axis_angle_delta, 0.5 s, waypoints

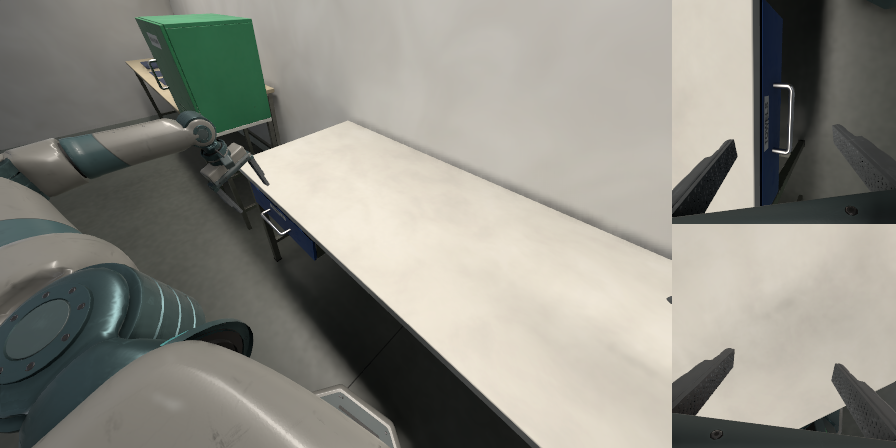R 527 -402 1005, 0 0 -100, -82 -58 0, 122. L 477 602 889, 29 -7 -96, -95 10 -29, 119. Base. Head 32 46. Camera 122 44 1369, 59 37 -72, 53 -85 0

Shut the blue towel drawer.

right position: 0.0 0.0 0.1; rotation: -0.52 0.85 0.09 0.1; gripper: 12.8
left position: -1.1 -2.2 5.2; rotation: -0.11 0.53 0.84 9.6; gripper: 12.8
base: 0.0 0.0 0.0
